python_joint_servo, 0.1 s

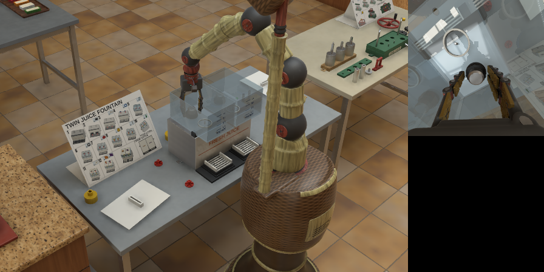R joints -8 6 33 97 0 45 37, 545 68 232, 0 0 -100, 48 87 0, 61. Torso joints 192. Base. Camera -985 1368 1616, 59 -53 -61, -66 -75 1
arm.servo_j([-0.131, 0.099, 0.568, 1.689, -0.004, 0.782, 0.640])
arm.gripper.move(0.061)
torso.move(0.192)
base.move(0.000, 0.000, 0.000)

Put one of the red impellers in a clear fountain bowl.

arm.servo_j([-0.130, 0.058, 0.532, 1.691, 0.003, 0.850, 0.643])
